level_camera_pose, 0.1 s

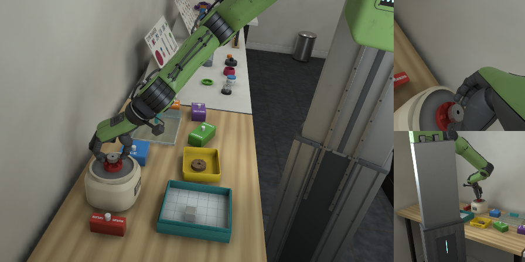R -172 540 685, -7 98 18, -98 -3 -22, 38, tips 15 20 124, 24 73 125, 6 73 125, -10 40 66. Base. Camera 683, 5 54 84, 100 -10 0
R457635421493598518402497478038t500500500i500500500m500500500r500500500 B500500500

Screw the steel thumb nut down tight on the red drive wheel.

R457635421479595521422497437037t500502500i500498500m500498500r500500499
